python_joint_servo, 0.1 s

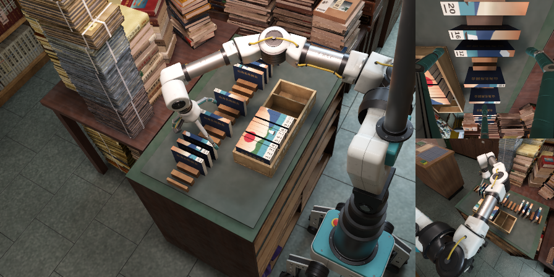R joints 104 0 -108 49 -83 94 -103, 654 24 136, 0 -29 -96, 87 -48 15, 175, tips 0 -108 192, 95 55 192, -94 54 192. Torso joints 276. Base. Camera -18 717 1397, 40 -42 -81, -84 -52 -15
arm.servo_j([1.818, -0.005, -1.891, 0.855, -1.457, 1.644, -1.795])
arm.gripper.move(0.175)
arm.move_thumb(0.000, -0.108, 0.192)
arm.move_index(0.095, 0.055, 0.192)
arm.move_middle(-0.094, 0.054, 0.192)
torso.move(0.276)
base.move(0.000, 0.000, 0.000)

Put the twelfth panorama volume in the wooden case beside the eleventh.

arm.servo_j([1.796, -0.007, -1.898, 0.855, -1.467, 1.624, -1.789])
arm.move_thumb(0.000, -0.097, 0.199)
arm.move_index(0.085, 0.049, 0.199)
arm.move_middle(-0.083, 0.048, 0.199)
